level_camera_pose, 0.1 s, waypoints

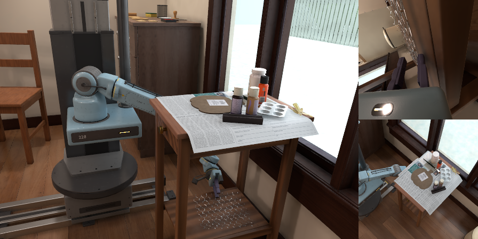R 199 816 1084, 12 42 -90, -7 91 42, 25. Base. Camera 833, 1 38 92, 100 -3 0
R550704521512542410493591542025 B500500500

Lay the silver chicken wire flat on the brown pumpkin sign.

R550704520512542410494591542025
